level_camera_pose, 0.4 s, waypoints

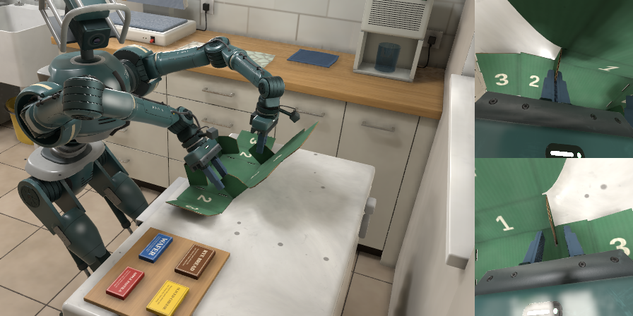R -3 697 1075, 61 74 -28, -41 -1 -91, 36. L 109 685 1255, -7 100 3, -42 0 -91, 2. Base. Camera 748, 3 50 87, 100 -5 0
R499674519561574472459499409036 L527671564493600503458500409002 B500500500

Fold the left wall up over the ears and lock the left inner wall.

R493679520556579474458499409032 L522673566527596488459501409000
